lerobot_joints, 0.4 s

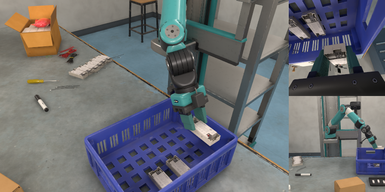R joints -44 43 91 -20 24 149, 586 356 924, 3 46 -89, -100 6 0, 40. Torso joints 643. Camera 1024 659 1394, -51 -63 -59, -77 63 -1
{"j1.pos": -43.5, "j2.pos": 42.6, "j3.pos": 91.3, "j4.pos": -20.2, "j5.pos": 23.8, "j6.pos": 148.7, "grip.pos": 42, "t1.pos": 643.4}

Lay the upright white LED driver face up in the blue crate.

{"j1.pos": -43.6, "j2.pos": 45.2, "j3.pos": 91.6, "j4.pos": -19.8, "j5.pos": 21.2, "j6.pos": 147.8, "grip.pos": 32, "t1.pos": 643.3}
